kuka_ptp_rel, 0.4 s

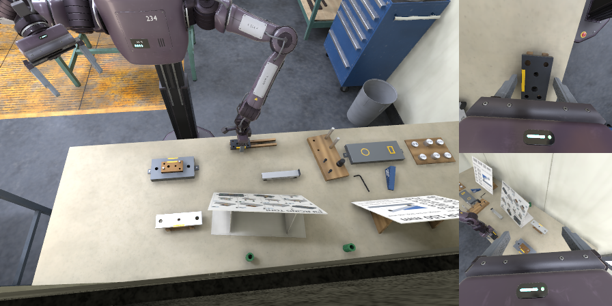R joints 130 66 -80 126 -71 19 -59, 450 -127 1477, 57 49 -65, 69 -72 6, 110. L joints 67 69 -118 102 -42 -17 -151, 324 351 878, 0 0 -100, -100 -2 0, 76. Torso joints 923. Base. Camera 938 216 1922, -47 6 -88, 9 100 2

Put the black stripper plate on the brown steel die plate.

L: PTP_REL {A1 -0.07, A2 -0.06, A3 -0.02, A4 -0.11, A5 0.03, A6 0.09, A7 -0.25}
L: GRIP(28.6)
